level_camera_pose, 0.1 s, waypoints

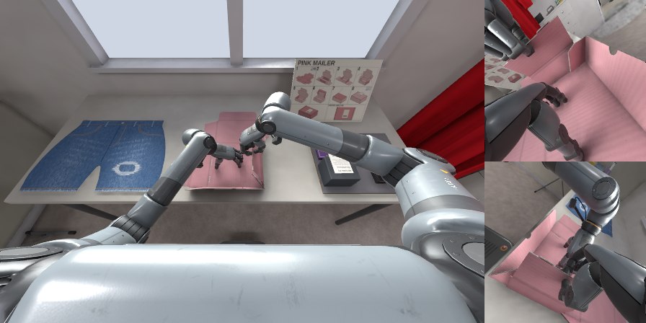R 46 533 371, 24 97 -2, -97 24 10, 0, tips 18 38 108, 24 53 110, 6 45 63, -14 42 57. L -65 650 382, 2 100 1, -99 2 -15, 91, tips 16 9 123, 28 -98 125, 6 -100 123, -17 -99 121. Base. Camera 667, 0 85 53, 100 0 0
R512633343524597498403524510000t500500500i500500500m500500500r500500500 L484663346502600501401502485091t500500500i500500500m500500500r500500500 B500500500

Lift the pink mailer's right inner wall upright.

R511633343523597497403523509000t501512493i499489492m500500501 L483667345501600500401501485087t501497501i500499500m500501501
